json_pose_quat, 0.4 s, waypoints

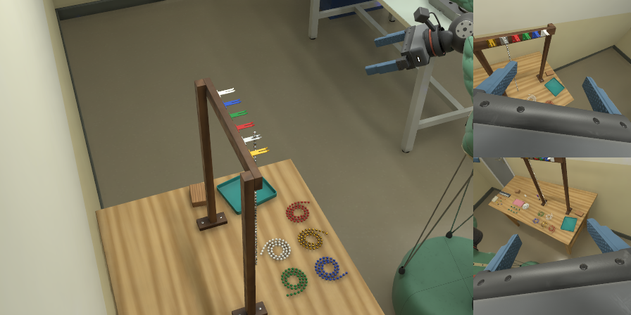R 719 -13 809, -6 84 -54, 100 5 -4, 110. L 354 539 766, 87 22 -45, 25 -97 1, 110. Camera -22 1645 1532, 42 -59 -69, -83 -56 -3
{"right": {"position": [0.719, -0.013, 0.809], "rotation": [0.358, -0.611, -0.631, -0.317], "gripper": 0.110}, "left": {"position": [0.354, 0.539, 0.766], "rotation": [0.063, -0.844, -0.107, -0.521], "gripper": 0.110}}

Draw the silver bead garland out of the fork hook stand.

{"left": {"position": [0.360, 0.549, 0.765], "gripper": 0.070}}
